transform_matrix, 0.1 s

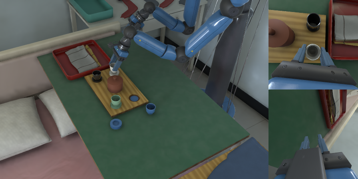R 502 -235 87, 67 0 -75, 75 0 67, 33. L 651 70 73, 45 7 -89, 14 -99 0, 49. Base. Camera 884 1376 1097, -20 -71 -67, -97 25 2
right matrix: -0.003 0.746 0.666 0.502 1.000 0.001 0.003 -0.235 0.002 0.666 -0.746 0.087; gripper: 0.033
left matrix: 0.882 0.142 0.449 0.651 0.126 -0.990 0.065 0.070 0.454 -0.001 -0.891 0.073; gripper: 0.049
base: 0.000 0.000 0.000

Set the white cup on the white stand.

left matrix: 0.882 0.142 0.449 0.651 0.126 -0.990 0.066 0.070 0.454 -0.001 -0.891 0.070; gripper: 0.044
